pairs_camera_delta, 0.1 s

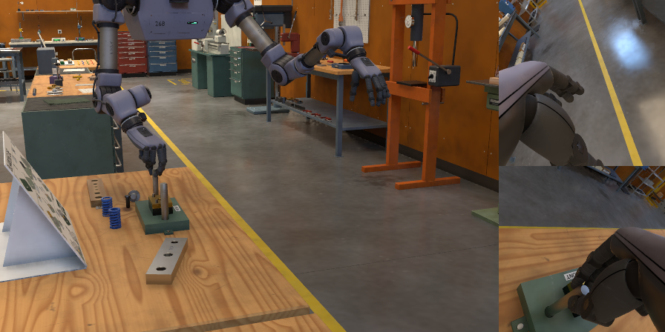R -277 15 1776, 4 97 22, 84 9 -54, 7, tips 15 35 124, 21 58 125, 5 57 126, -12 42 56, -28 39 51. L 368 -213 1948, 1 97 25, -48 -21 85, 96, tips 15 12 123, 26 -105 124, 5 -106 125, -16 -106 122, -40 -102 103. Base. Camera 571, -1 -97 -25

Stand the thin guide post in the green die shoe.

R: position x=+0 y=+2 z=+1 rotation rx=-0.1 ry=+0.0 rz=+0.0 grip=-7 thumb thumb_x=+2 thumb_y=+19 thumb_z=-7 index index_x=-1 index_y=-10 index_z=-3 middle middle_x=+0 middle_y=-10 middle_z=-5 ring ring_x=+0 ring_y=-1 ring_z=+0 little little_x=+0 little_y=-1 little_z=+0 | L: position x=+0 y=+0 z=+0 | base forward=+0 left=+0 turn_left=+0.0
